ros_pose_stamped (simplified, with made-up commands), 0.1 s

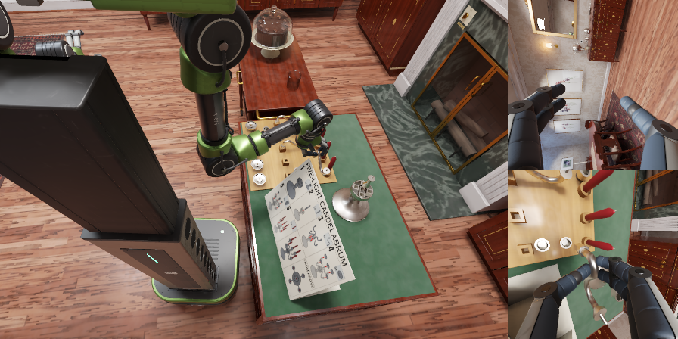R 241 -563 986, 13 -51 -85, 18 -83 53, 5, tips 0 -10 145, 12 11 146, -12 12 147. L 501 326 1232, 95 24 -18, -17 -4 -98, 80, tips 0 49 146, 12 -48 147, -12 -48 147. Base. Camera -368 -304 1817, 53 -1 -85, 2 -100 2
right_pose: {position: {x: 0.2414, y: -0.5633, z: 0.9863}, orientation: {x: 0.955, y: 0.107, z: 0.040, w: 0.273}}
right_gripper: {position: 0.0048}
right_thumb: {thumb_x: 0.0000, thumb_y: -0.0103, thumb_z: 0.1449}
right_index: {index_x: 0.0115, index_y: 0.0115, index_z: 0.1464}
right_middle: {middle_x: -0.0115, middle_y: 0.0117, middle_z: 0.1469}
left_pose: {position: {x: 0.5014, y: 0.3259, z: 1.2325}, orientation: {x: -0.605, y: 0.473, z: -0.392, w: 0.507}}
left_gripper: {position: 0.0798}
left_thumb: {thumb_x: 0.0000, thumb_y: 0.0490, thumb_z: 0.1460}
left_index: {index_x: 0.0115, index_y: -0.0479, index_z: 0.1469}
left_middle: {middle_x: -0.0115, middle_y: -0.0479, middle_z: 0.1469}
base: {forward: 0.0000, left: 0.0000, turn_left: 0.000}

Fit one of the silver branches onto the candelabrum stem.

right_pose: {position: {x: 0.2235, y: -0.5826, z: 0.9947}, orientation: {x: 0.960, y: -0.073, z: 0.003, w: 0.271}}
right_gripper: {position: 0.0000}
right_thumb: {thumb_x: 0.0000, thumb_y: 0.0098, thumb_z: 0.1343}
right_index: {index_x: 0.0115, index_y: -0.0043, index_z: 0.1398}
right_middle: {middle_x: -0.0115, middle_y: -0.0055, middle_z: 0.1396}
left_pose: {position: {x: 0.5015, y: 0.3260, z: 1.2324}, orientation: {x: -0.605, y: 0.473, z: -0.393, w: 0.506}}
left_gripper: {position: 0.0799}
left_thumb: {thumb_x: 0.0000, thumb_y: 0.0492, thumb_z: 0.1460}
left_index: {index_x: 0.0115, index_y: -0.0479, index_z: 0.1465}
left_middle: {middle_x: -0.0115, middle_y: -0.0479, middle_z: 0.1465}
